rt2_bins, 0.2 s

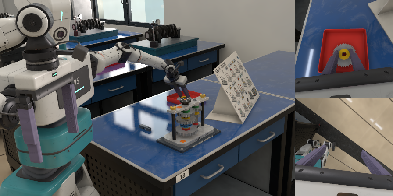R 333 -384 398, 0 0 -100, 0 -100 0, 128. L 281 909 36, 18 54 -82, 95 -32 0, 40. Base. Camera 769 -944 731, -34 88 -34, 94 34 -6

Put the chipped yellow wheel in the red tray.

0 128 128 128 128 128 128 0 128 128 128 128 128 128 132 128 128 128
